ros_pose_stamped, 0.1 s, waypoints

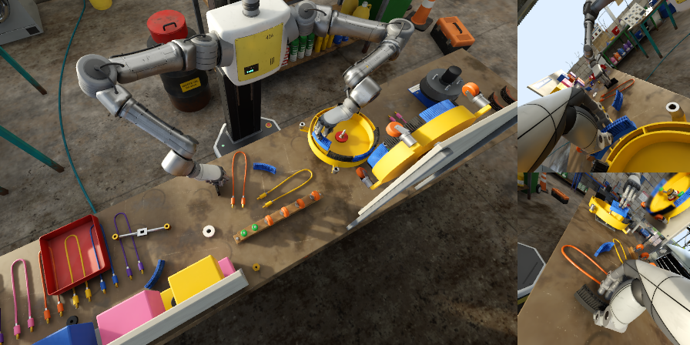R 463 -394 46, 0 0 -100, 40 92 -1, 28, tips 15 29 134, 26 73 135, 7 73 135, -11 43 71. L 537 64 159, 12 -23 -97, 10 97 -22, 5, tips 16 -37 134, 26 -59 135, 7 -57 135, -12 -47 60. Base. Camera 939 -448 1024, -39 21 -90, 48 88 0
right_pose: {position: {x: 0.4625, y: -0.3943, z: 0.0457}, orientation: {x: -0.203, y: -0.979, z: 0.002, w: 0.001}}
right_gripper: {position: 0.0281}
right_thumb: {thumb_x: 0.0150, thumb_y: 0.0285, thumb_z: 0.1338}
right_index: {index_x: 0.0260, index_y: 0.0727, index_z: 0.1349}
right_middle: {middle_x: 0.0071, middle_y: 0.0730, middle_z: 0.1352}
right_ring: {ring_x: -0.0110, ring_y: 0.0434, ring_z: 0.0713}
left_pose: {position: {x: 0.5371, y: 0.0644, z: 0.1590}, orientation: {x: 0.042, y: 0.990, z: -0.114, w: 0.066}}
left_gripper: {position: 0.0047}
left_thumb: {thumb_x: 0.0163, thumb_y: -0.0369, thumb_z: 0.1339}
left_index: {index_x: 0.0258, index_y: -0.0590, index_z: 0.1353}
left_middle: {middle_x: 0.0069, middle_y: -0.0567, middle_z: 0.1349}
left_ring: {ring_x: -0.0115, ring_y: -0.0470, ring_z: 0.0602}
base: {forward: 0.0000, left: 0.0000, turn_left: 0.000}

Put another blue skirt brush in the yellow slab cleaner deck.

right_pose: {position: {x: 0.4630, y: -0.3947, z: 0.0425}, orientation: {x: -0.204, y: -0.979, z: 0.003, w: 0.000}}
right_gripper: {position: 0.0284}
right_thumb: {thumb_x: 0.0151, thumb_y: 0.0279, thumb_z: 0.1337}
right_ring: {ring_x: -0.0110, ring_y: 0.0435, ring_z: 0.0697}
left_pose: {position: {x: 0.5360, y: 0.0657, z: 0.1417}, orientation: {x: 0.041, y: 0.987, z: -0.134, w: 0.075}}
left_gripper: {position: 0.0000}
left_thumb: {thumb_x: 0.0143, thumb_y: -0.0559, thumb_z: 0.1279}
left_index: {index_x: 0.0245, index_y: -0.0529, index_z: 0.1331}
left_middle: {middle_x: 0.0057, middle_y: -0.0450, middle_z: 0.1282}
left_ring: {ring_x: -0.0116, ring_y: -0.0464, ring_z: 0.0604}
base: {forward: 0.0004, left: 0.0000, turn_left: 0.000}
